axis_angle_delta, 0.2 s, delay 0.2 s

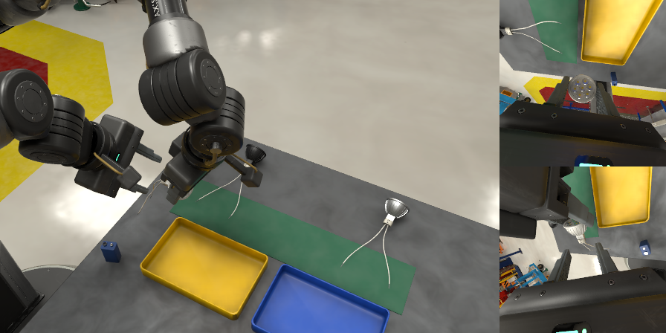R 447 176 180, 15 54 -83, 2 -84 -54, 46. L 503 200 151, -40 5 -91, -13 -99 0, 49. Camera 837 -205 751, -31 61 -73, 89 46 1

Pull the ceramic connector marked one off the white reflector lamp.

right position: 0.0 0.1 0.0
left position: -0.2 -0.2 0.0; rotation: 0.14 0.28 -0.95 1.4; gripper: 4.2
